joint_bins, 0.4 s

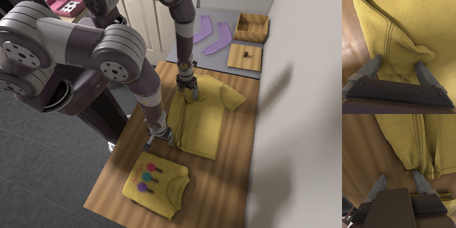R joints -12 53 38 91 9 0 -87, 363 -124 20, -2 0 -100, 100 0 -2, 76. L joints -2 52 39 87 10 -3 -121, 401 178 20, 7 1 -100, 92 -39 6, 94. Torso joints 833. Base. Camera 534 -334 728, -22 44 -87, 94 33 -7

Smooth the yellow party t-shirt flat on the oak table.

124 90 193 100 122 129 138 204 128 128 128 128 128 128 128 254 128 128 128 128
